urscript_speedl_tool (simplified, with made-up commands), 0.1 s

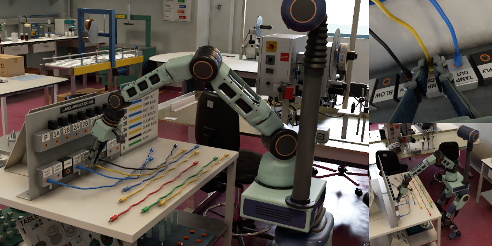R -326 597 1656, -40 89 22, -46 1 -89, 13. Base. Camera 678, 1 26 97, 100 -3 0

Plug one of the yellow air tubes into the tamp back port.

speedl(in_tool([-0.023, 0.002, 0.017, 0.00, -0.05, -0.01]), a=5)
rq_move(255)
set_base([0.000, 0.000, 0.00])
